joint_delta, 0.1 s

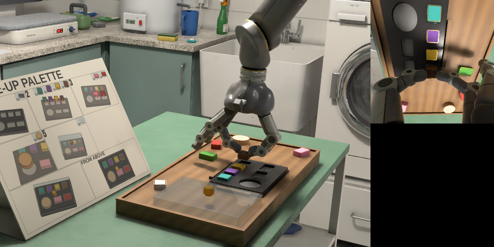R joints 16 38 -12 103 2 44 -39, 567 -242 69, 4 -1 -100, 99 -16 4, 18, tips 0 -23 159, 30 110 168, 0 18 160, -30 111 168. Torso joints 804. Camera 312 1123 548, 27 -92 -29, -95 -29 4

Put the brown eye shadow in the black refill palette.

R499505497502506493497485t500503499i500500500m500497499r500500500
